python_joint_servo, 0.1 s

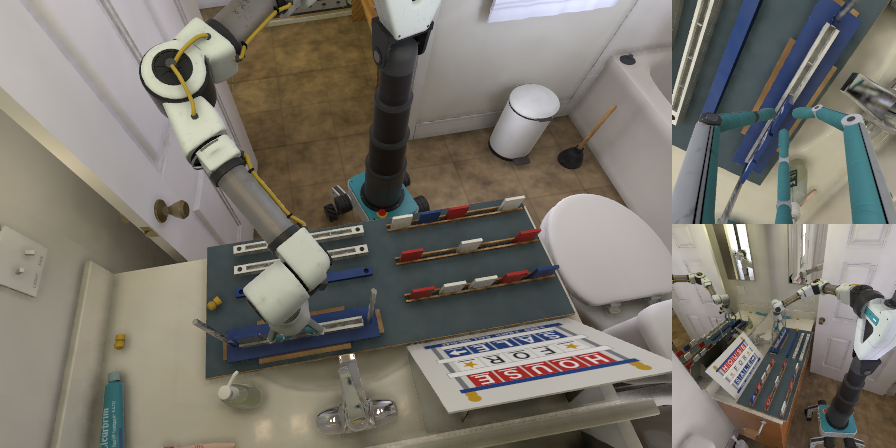R joints 76 67 -99 83 88 -70 33, 522 -540 124, -5 1 -100, 96 -27 -6, 27, tips 0 -20 199, 17 10 199, -17 10 199. Torso joints 534. Base. Camera 737 -507 945, -45 16 -88, 42 90 -5
arm.servo_j([1.320, 1.166, -1.733, 1.454, 1.538, -1.216, 0.575])
arm.gripper.move(0.027)
arm.move_thumb(0.000, -0.020, 0.199)
arm.move_index(0.017, 0.010, 0.199)
arm.move_middle(-0.017, 0.010, 0.199)
torso.move(0.534)
base.move(0.000, 0.000, 0.000)

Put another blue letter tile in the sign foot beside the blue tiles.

arm.servo_j([1.348, 1.208, -1.739, 1.638, 1.494, -1.246, 0.722])
arm.move_index(0.017, 0.010, 0.200)
arm.move_middle(-0.018, 0.010, 0.199)
torso.move(0.537)
